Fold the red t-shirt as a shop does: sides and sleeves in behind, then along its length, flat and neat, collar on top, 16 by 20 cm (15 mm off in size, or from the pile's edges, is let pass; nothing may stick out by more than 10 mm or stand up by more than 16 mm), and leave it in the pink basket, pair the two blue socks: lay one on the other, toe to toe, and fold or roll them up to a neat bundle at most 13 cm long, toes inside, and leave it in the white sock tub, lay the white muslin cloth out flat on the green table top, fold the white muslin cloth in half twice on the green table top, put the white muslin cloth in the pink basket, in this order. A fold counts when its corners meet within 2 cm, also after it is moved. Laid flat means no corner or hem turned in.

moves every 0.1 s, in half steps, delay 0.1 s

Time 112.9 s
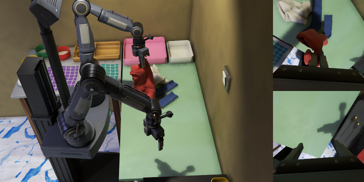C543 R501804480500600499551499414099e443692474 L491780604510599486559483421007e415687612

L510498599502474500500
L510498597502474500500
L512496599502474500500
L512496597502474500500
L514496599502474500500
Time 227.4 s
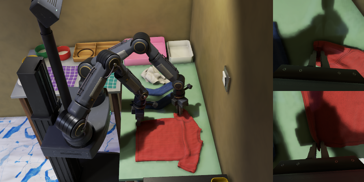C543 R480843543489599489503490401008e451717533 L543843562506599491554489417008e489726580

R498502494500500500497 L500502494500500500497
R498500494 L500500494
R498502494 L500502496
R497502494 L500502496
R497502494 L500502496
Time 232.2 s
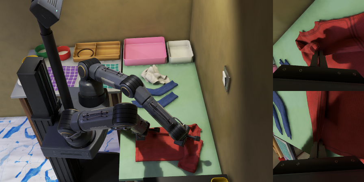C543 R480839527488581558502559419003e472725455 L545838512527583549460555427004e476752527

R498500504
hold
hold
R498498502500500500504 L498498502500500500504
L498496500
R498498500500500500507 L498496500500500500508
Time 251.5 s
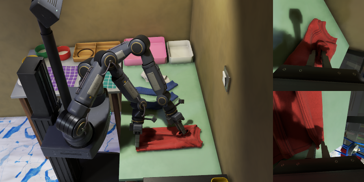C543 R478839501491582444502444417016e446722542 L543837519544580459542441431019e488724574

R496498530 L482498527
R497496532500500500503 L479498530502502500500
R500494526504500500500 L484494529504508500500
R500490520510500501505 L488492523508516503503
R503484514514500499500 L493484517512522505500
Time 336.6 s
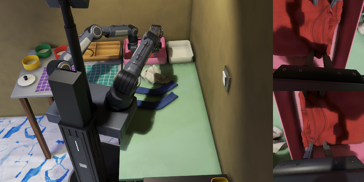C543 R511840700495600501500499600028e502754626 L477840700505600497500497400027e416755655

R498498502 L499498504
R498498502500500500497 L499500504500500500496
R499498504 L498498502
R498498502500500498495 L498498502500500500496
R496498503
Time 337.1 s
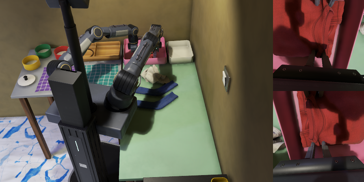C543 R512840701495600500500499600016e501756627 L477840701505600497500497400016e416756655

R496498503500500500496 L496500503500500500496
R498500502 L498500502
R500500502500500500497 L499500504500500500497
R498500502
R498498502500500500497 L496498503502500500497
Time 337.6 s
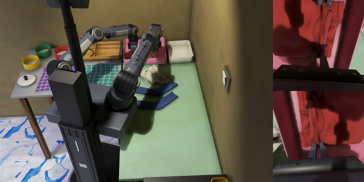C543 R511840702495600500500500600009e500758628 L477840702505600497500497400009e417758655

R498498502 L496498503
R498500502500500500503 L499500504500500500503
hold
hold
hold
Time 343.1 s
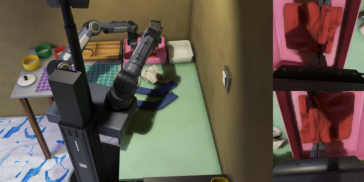C543 R511829704495599511500489599003e504744623 L477830704505599510500510401003e414744653

R499472496 L498472498504500499500
R499476496502500500500 L500474498
R497480496502500502500 L500478498504500501500
R497484496504500501500 L497484496
R499490492504500499500 L497492490504500499500
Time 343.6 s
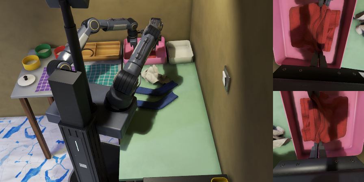C543 R511824703495599513500487599003e505740621 L477824704505599513500513401003e414739652

R500496488504500499500 L498496488504500499500
R499498480504500499500 L499498482504500499500
R501498476504500499500 L499498476504500499500
R498500474504500499500 L498500472
R499502476 L496500474504500499500
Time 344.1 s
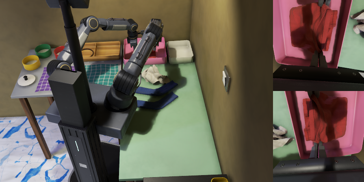C543 R511823699495599516500484599003e508734617 L477823700505599516500516401003e413734650

R499504478 L497506478
R497508480 L499508482500500500500
R497512482 L500514484
R498518484498500500500 L498518484498500500500
R498520486 L498520486
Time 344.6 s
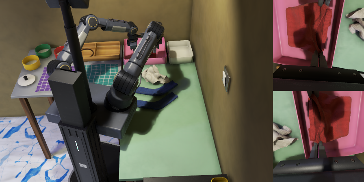C543 R511826694495598517500483599003e509731615 L477826695505598517500517401003e413733650

R496520488498500500500 L498518488498500500500
R498520488 L498520488
R499518490498500500500 L499518490498500500500
R499518492498500500500 L497520492498500500500
R499518492498500500500 L497520492496500499500
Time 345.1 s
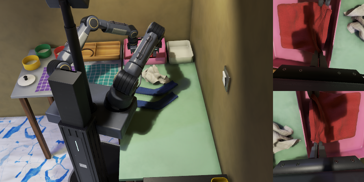C543 R511831692495599515500485599003e510734615 L477831692505599515500515401003e414735650

R499518494498500498500 L497518492
R497516494498500498500 L499516494
R497514496498500500500 L499514496498500500500
R499510496498500500500 L500510498
L498504498
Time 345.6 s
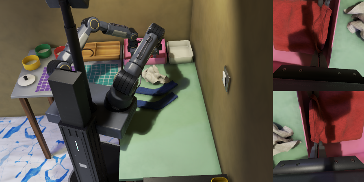C543 R511836691495599513500487599003e510736617 L477836691505599512500512401003e415738651

hold
hold
hold
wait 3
R498502500496500501500 L498502500494502499500
R498508500492500499500 L498506500488502500500
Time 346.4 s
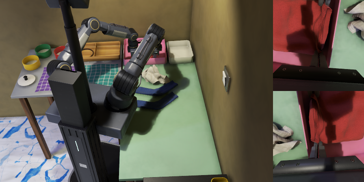C543 R511836691495599512500488599003e510737617 L477836691505599512500512401003e414739652

R498510500490500499500 L498510502484500500500
R498510500490500499500 L500512500484500500500
R498510500492500499500 L498510502484500500500
R498508500492500499500 L498510502486500500500
R498504498 L498506500492500499500
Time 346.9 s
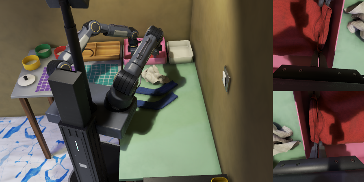C543 R511839691495600504500496600003e507743621 L477839692505600498500498400003e414748655

R498502498 L498502498
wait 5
L498500498
hold
hold
hold
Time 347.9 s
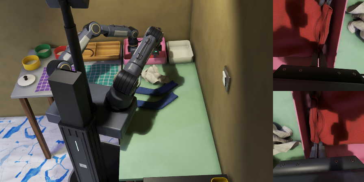C543 R511839691495600502500498600003e507743621 L477840692505600495500495400003e414749655

L498500498
R498502498 L498502498
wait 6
R498500500 L498500502
R499500504 L499500506
R497500508 L499500508
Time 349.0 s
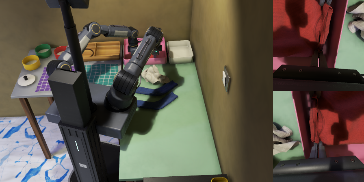C543 R511840692495600502500498600003e507744622 L477840693505600495500495400003e414750655

R498500512 L498500512
R498500514 L498500514
R498502516 L498502514
R498500516500500500500 L498500514
R498500516 L498500516
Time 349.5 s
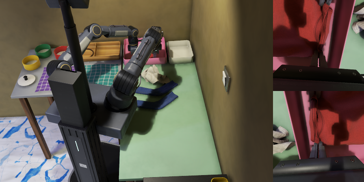C543 R511840696495600502500498600003e505748624 L477840696505600495500495400003e415753655

R498500514 L498500516
R498500514 L498500514
R498502514 L498500514
R498500514 L498500514
R499500510 L499500510
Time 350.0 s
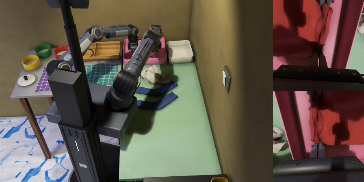C543 R511840700495600502500498600003e502753626 L477840701505600495500495400003e417757655

R499500506 L499500506
R498502502
hold
hold
R498500498
R498500498502500500500
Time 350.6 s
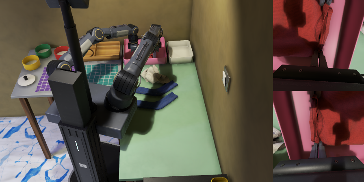C543 R511840701495600502500498600003e502755627 L477840702505600495500495400003e418759655

R498498498510500499500 L500498498510500501500
R500494498518500499500 L500494498522500499500
R499490496524500501500 L497490496530500500500
R499490496526500500500 L497488496532500499500
R497490496526500500500 L499488496530500500500
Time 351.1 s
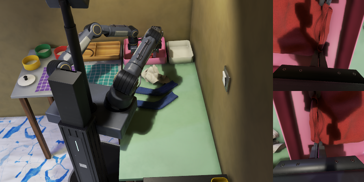C543 R511839701495598517500483599003e507744621 L477839702505599514500514401003e416746653

R497490496524500501500 L499488496528500498500
L497492496518500499500
R498496498
hold
hold
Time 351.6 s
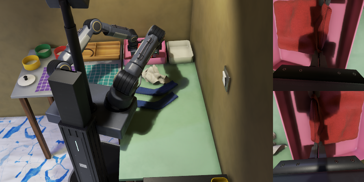C543 R511837701495596527500473596003e510739618 L477838701505596527500527404003e417739650

hold
R499498496502500500510 L499498496500500500510
R499498494 L499498494
R499498492 L499498492
R499496492500500498514 L499498492502500500511
R499498492 L499500492
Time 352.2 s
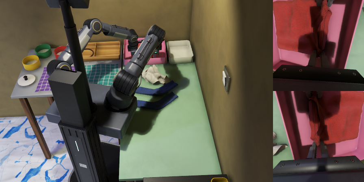C543 R511837700495596528500472596019e511738617 L477838701505596527500527404019e417739649

R497498494500500500500 L499500492
hold
hold
hold
R500496486496500499500 L496496486494498499500
R501494476490500499500 L497494476490498499500
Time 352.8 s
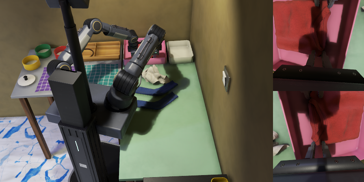C543 R511837699495596527500473596020e511737617 L477838699505596527500527404020e417738649

R500490472484500500500 L496490472486500500500
R499484478484500500507 L495484477484500500507
R500468484488500500500 L494470485488500500500
R501454492492500499516 L495454491492500499515
R501446496 L497446494
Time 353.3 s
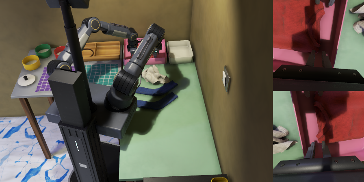C543 R512833694495599516500484599029e509734616 L476833694505599516500516401020e414735650

R500448500498500500512 L496448499496500501528
R500448502 L496450503
R501450506502500500512 L497452507498500500515
R499452508 L495454511
R500454512504500499513 L494454513500500502513
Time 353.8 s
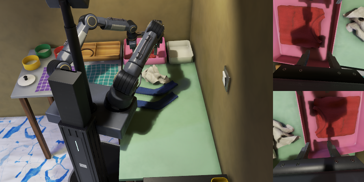C543 R513820694495599516500484599059e508729614 L476820695505599513500513401059e411730649

R500454516504500499500 L492452517
R503454520504500497512 L495454521500500500512
R501456522504500497500 L494456525
R502456526504500499510 L492456527500500502510
R500458526 L492458529
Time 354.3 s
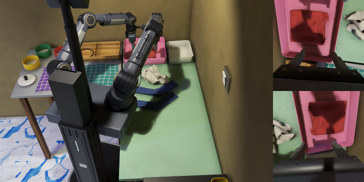C543 R513808700496598519500481598091e506727614 L475809701505599513500513401091e410729649

R499464524502500500506 L494462527500500500506
R499472522 L493470523
R500480516502500498500 L494478517
R499488508 L497488508
R498494500502502500500
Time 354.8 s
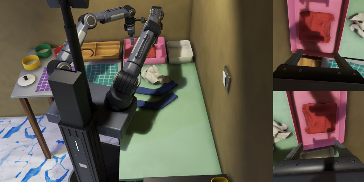C543 R514801706497598520500480598100e504730617 L473801707504599513500513401100e411731650

hold
hold
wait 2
R498500498
hold
R498500498
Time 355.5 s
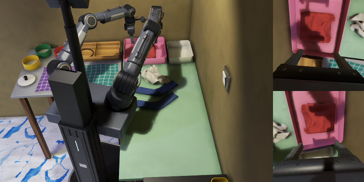C543 R514801706497598521501479598100e504729617 L474801707504599513500513401100e411731650

hold
hold
R497506496498498500495 L499508494500500500494
R497516492498498500485 L501518492500500500484
R497528490496500501500 L502530488
R496532488494500501473 L502536486500500500480
